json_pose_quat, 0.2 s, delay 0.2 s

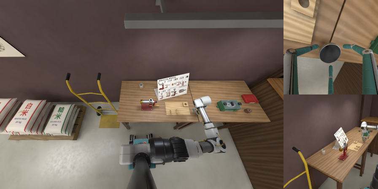R 373 -704 88, -7 -30 -95, -22 -93 31, 100, tips 0 -56 199, 49 28 200, -49 28 199. Base. Camera 42 -15 1166, 49 -1 -87, -4 -100 -1
{"arm": {"position": [0.373, -0.704, 0.088], "rotation": [0.154, 0.981, -0.114, -0.018], "gripper": 0.100, "thumb": [0.000, -0.056, 0.199], "index": [0.049, 0.028, 0.200], "middle": [-0.049, 0.028, 0.199]}, "base": [0.000, 0.000, 0.000]}

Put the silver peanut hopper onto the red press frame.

{"arm": {"position": [0.373, -0.706, 0.082], "rotation": [0.155, 0.981, -0.114, -0.017], "gripper": 0.099, "thumb": [0.000, -0.055, 0.199], "middle": [-0.048, 0.027, 0.199]}}
